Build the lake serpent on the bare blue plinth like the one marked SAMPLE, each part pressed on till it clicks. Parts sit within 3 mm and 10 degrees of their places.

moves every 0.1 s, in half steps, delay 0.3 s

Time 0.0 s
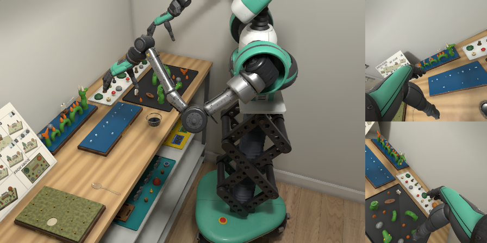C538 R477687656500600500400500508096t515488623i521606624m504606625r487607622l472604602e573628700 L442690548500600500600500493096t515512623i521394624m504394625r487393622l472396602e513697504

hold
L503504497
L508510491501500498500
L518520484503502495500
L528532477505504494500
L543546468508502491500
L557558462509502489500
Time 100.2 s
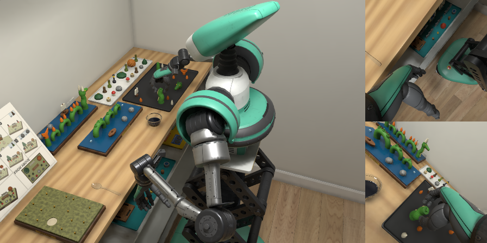C538 R475739618495600502402495521032t515523624i523570626m506570625r490540566l479539560e586700622 L480766460553578469560438449096t515512623i521394624m504394625r487393622l472396602e524713401

R500500500t500504500i500494500m500495500
Rt500499500i500498500m500495500
Rt501502499i500497499m500499499
Rt501510497i499495498m500497498r500500499l500500499
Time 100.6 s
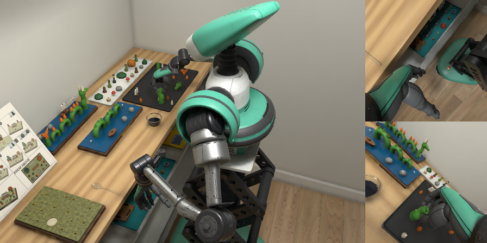C538 R475739618495600502402495521020t515528624i524562626m506563625r490540566l479539560e586701622 L480766460553578469560439449096t515512623i521394624m504394625r487393622l472396602e524713401

R500498500t502518495i499492497m500495497r500500497l500500497
R500494500t502522494i498490497m500492497l501500497
R500490500t502520494r500500497
R500486500i498489496m500491496r500500497l501501497
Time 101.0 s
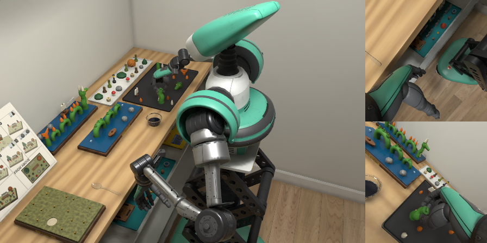C538 R475739618495600502402495521018t515529624i524561626m506561625r490540565l479539559e586701622 L480766460554578469560438449096t515512623i521394624m504394625r487393622l472396602e524713401

R500482500i498488496
R500482500t503518494r500500497l500500498
R500486500r500501497l500500498
hold
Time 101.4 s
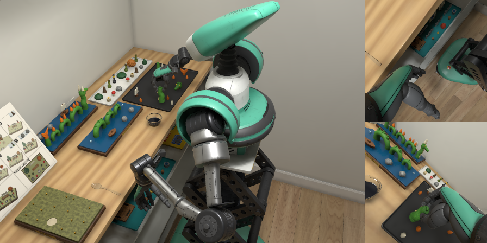C538 R475737618495600502402495521016t514531624i524561626m506562625r490540561l479539555e586700622 L480766460553578469560438449096t515512623i521394624m504394625r487393622l472396602e524713401

hold
Rr500501498l500501499
hold
R497496494500496500500
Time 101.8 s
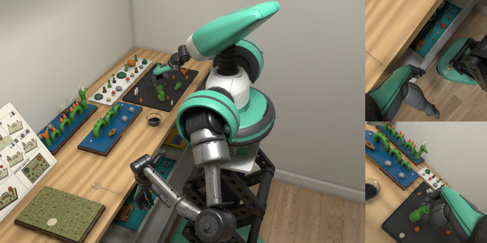C538 R475735618495600502402495521016t514531624i524560626m507562625r490541557l479540552e585699622 L480766460553578469560438449096t515512623i521394624m504394625r487393622l472396602e524713401

R489490486500492500500t504518494m499490496r499501499l500501499
R472480469500486500500
R456470451499478501500
R444462437499472501500e431508516
R437458427499468501500e414538502
R432458421499464504500e400548491
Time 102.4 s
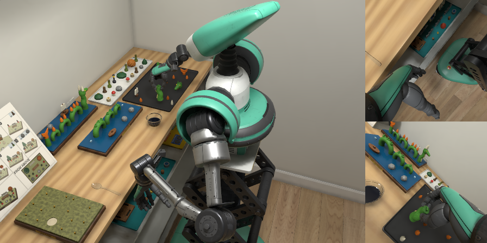C538 R472733614495600502401495515016t515531624i524561626m506562625r490542556l478541551e582697625 L480766460553578469560439449096t515512623i521394624m504394625r487393622l472396602e524713401

R429462418499462504500e394546482
R427466417497462503500
R426470416497462503500
R425474414497462503500
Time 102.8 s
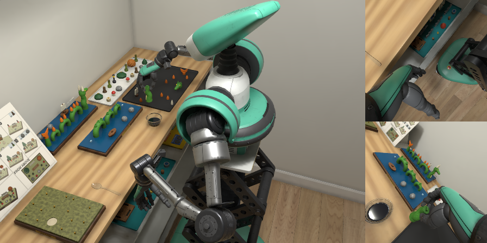C538 R461725601494600500400494495016t515531624i524561626m506561625r490542556l478541551e563703626 L480766460553578468560438449096t515512623i521394624m504394625r487393622l472396602e524712401

R425474414497462503500
R425476414497460506500
R425476414496460504500
R426480416497462503500
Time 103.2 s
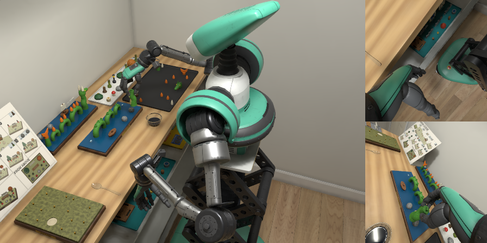C538 R443718580494600496407493463016t515531624i524561626m506561625r490542556l478541551e539708620 L480766460553578468560438449096t515512623i521394624m504394625r487393622l472396602e524712401

R423488416497462503500
R423498416496462504500
R425512417496464504500
R432526424497466503500
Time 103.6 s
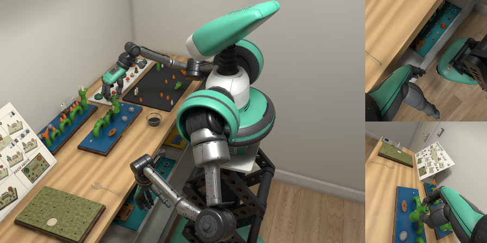C538 R426713561494600493423491437016t515531624i524561626m506561625r490542556l478541551e516705608 L480766460553578468560438449096t515512623i521394624m504394625r487393622l472396602e524712401

R443540435496472501500
R457544452496480501500
R473538473499488501500
R487526490
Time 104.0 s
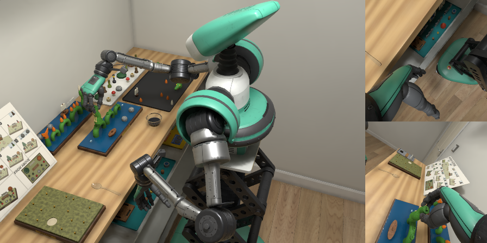C538 R410715543495599490444489418016t515531624i524561626m506561625r490542556l478541551e499698592 L480766460553578468560438449096t515512623i521394624m504394625r487393622l472396602e524712401

R496512499499500501500
R500504500499500501500
hold
hold
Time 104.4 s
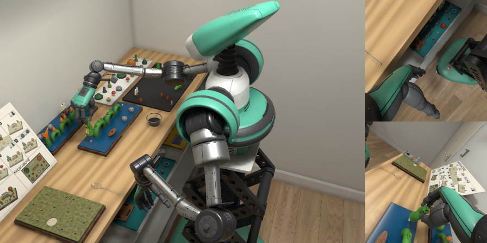C538 R404723535497599489453488412016t515531624i524561626m506561625r490542556l478541551e493695582 L480766460553578469560438449096t515512623i521394624m504394625r487393622l472396602e524712401

R499504501501498501500
R499510501501494501500
R500520500501494501500
R500530500
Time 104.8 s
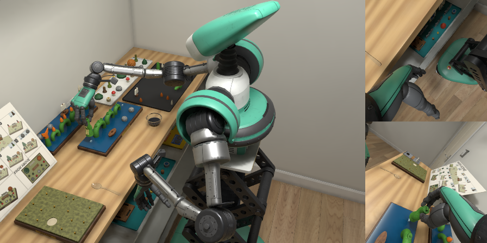C538 R404723535496599488454488412016t515531624i524561626m506561625r490542556l478541551e494695582 L480766460553578469560438449096t515512623i521394624m504394625r487393622l472396602e524712401

R500534500
R500530500
R501524501t502518494m500491496r500501500
R501518501
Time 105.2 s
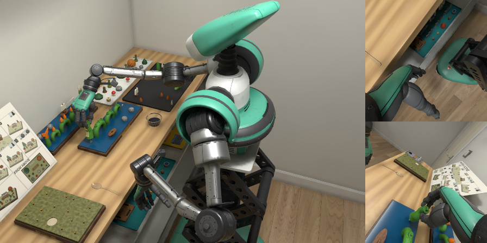C538 R403728535496599489457488411016t515531624i524561626m506561625r490542556l478541551e494696581 L480766460554578469560438449096t515512623i521394624m504394625r487393622l472396602e524712401

R501514501
R500512500
R500512500
R499514501
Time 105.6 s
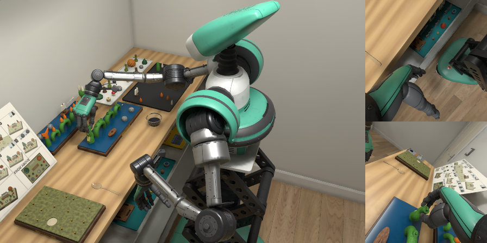C538 R403734536496599489457488411016t515530624i524560626m506561625r490543556l478541551e494698580 L480766460554578469560438449096t515512623i521394624m504394625r487393622l472396602e524712401

R499514501
R499514501
hold
hold
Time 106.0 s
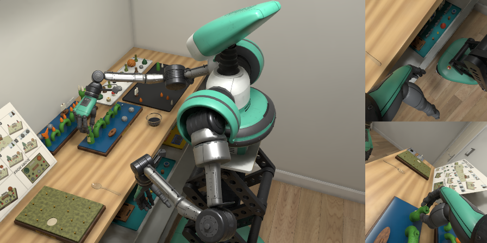C538 R404734535495599489457488411015t515530624i524560626m506561625r490543556l478541551e494698580 L480766460553579469560439449096t515512623i521394624m504394625r487393622l472396602e524712401

R499506501
R499498501
R499496501
R499496501
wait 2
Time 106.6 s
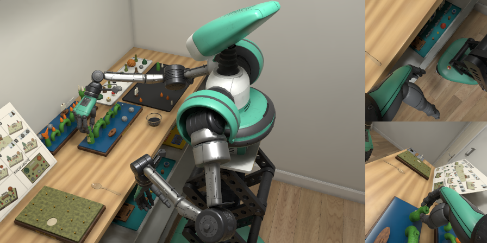C538 R404734535496599489457488411016t515530624i524560626m506561625r490543556l478541551e494698580 L480766460553578469560439449096t515512623i521394624m504394625r487393622l472396602e524712401

R500498500t501509498i499494498m500495498
R500500500t500501500i500499500m500499500
Rt500499500i500501500m500501500
Rt500499500i500502500m500502500
R499502501t500498500i500502500m500502500
Rt500498500i500503500m500503500
R500500500t500498500
Rt500500499i499502500
